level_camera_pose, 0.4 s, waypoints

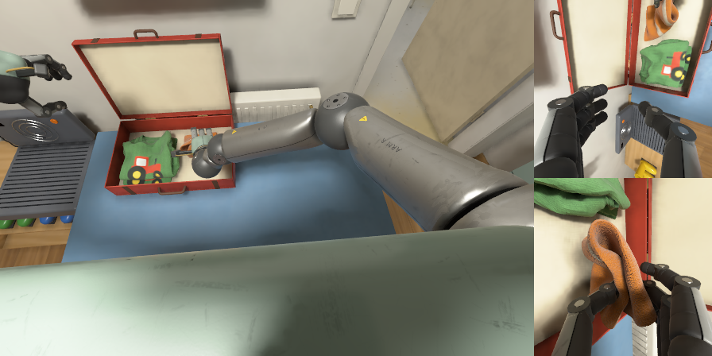R -218 690 474, -27 63 72, -8 -76 64, 8, tips 0 -8 143, 23 33 147, 0 18 146, -23 17 147. L -479 403 418, 4 82 57, 3 57 -82, 45, tips 0 32 145, 23 -31 147, 0 -31 147, -23 -30 147. Base. Head -5 64. Camera 804, 0 90 44, 100 0 0
R446673368473563572492424564008t500500500i500500500m500500500r500500500 L380601355504582557503557418045t500500500i500500500m500500500r500500500 B500500500 E500500

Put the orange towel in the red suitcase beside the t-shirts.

R446674367473564572492424564000t500506498i500501500m500491497 Li500501500
